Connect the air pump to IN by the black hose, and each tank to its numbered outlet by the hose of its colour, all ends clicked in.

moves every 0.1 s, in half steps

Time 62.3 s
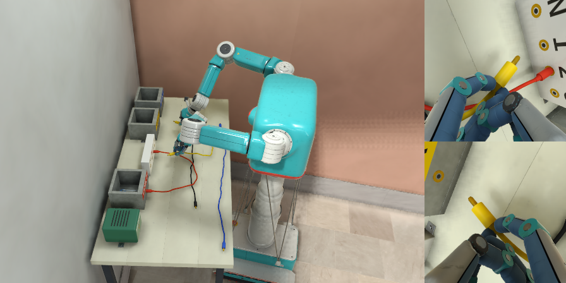C543 R462827642449584518580554473000t500524580i508500622m500494596r492500622e523739682 L463825585448584485425447460000t500477580i508500622m500506596r491500622e488743530

R465510511500472500500 L493500575502536501500
R466510510500470500500 L483506570503536499500
R466512505500470500500 L471514562504534500500
R466514505500474500500 L460524545504534502500
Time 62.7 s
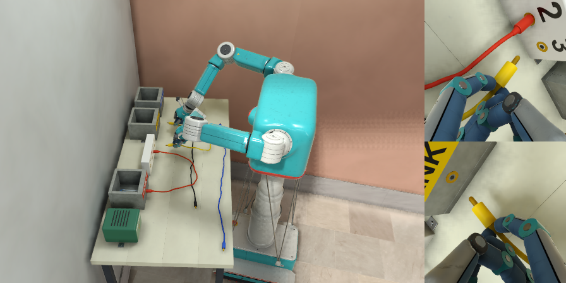C543 R454830645447585506584553491000t500524580i508500622m500494596r492500622e523741683 L459827601446584501417447480000t500477580i508500622m500506596r491500622e490747536

R467516503500476500500 L451528527502530501500
R470514501500484500500 L456526511500518500500
R476512499 L467520503502508501500
R488506501 L483508498
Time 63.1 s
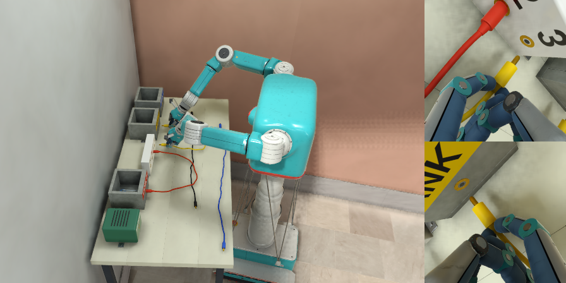C543 R447834645447585500585553501000t500524580i508500622m500494596r492500622e522744680 L449833605447584510415447493000t500477579i508500622m500506596r491500622e490753537

hold
L503496499500500500500
hold
R500496500 L500498500
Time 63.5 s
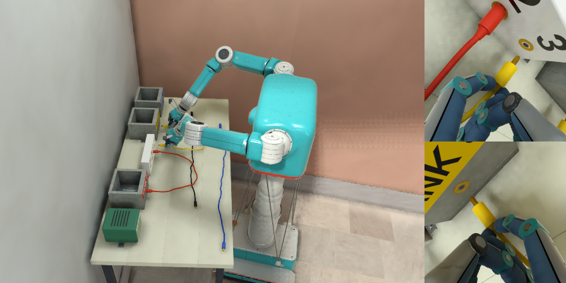C543 R447834645447585500585553501000t500524580i508500622m500494596r492500622e521744680 L448833605447584510415447493000t500477580i508500622m500506596r491500622e490753537

R495496497e495494488 L494498499
R487496495e494500486 L488500501
R484494496e495504488 L487500500
R488498501 L487498500
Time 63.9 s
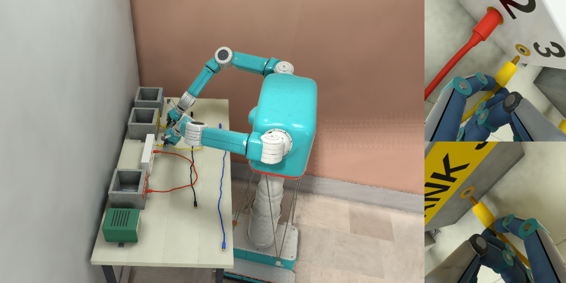C543 R444834645447585500585553501000t500524580i508500622m500494596r492500622e520744677 L446834605447584511415447493000t500477580i508500622m500506596r491500622e491754538

R489496499 L489496499
R492496498 L489496499
R494496499 L494496499
R493496501 L496496500
